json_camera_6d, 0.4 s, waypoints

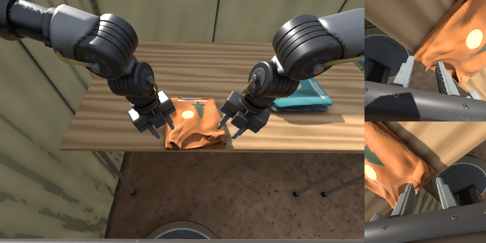R 141 26 527, -23 54 81, 82 56 -14, 41. L -56 26 527, 24 55 80, 83 -55 13, 41. Base. Head 0 52. Camera 1292, 0 -62 -79
{"right": {"position": [0.141, 0.026, 0.527], "rotation": [0.528, -0.630, 0.569, 0.818, 0.557, -0.142], "gripper": 0.041}, "left": {"position": [-0.056, 0.026, 0.527], "rotation": [-0.508, -0.635, 0.582, 0.828, -0.545, 0.129], "gripper": 0.041}, "base": [0.000, 0.000, 0.000], "head": [0.002, 0.908]}

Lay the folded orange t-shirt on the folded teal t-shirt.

{"right": {"position": [0.141, 0.026, 0.536], "rotation": [0.272, -0.750, 0.603, 0.938, 0.348, 0.009], "gripper": 0.044}, "left": {"position": [-0.055, 0.027, 0.536], "rotation": [-0.260, -0.752, 0.605, 0.939, -0.342, -0.021], "gripper": 0.044}, "base": [0.000, 0.000, 0.000], "head": [0.001, 0.906]}
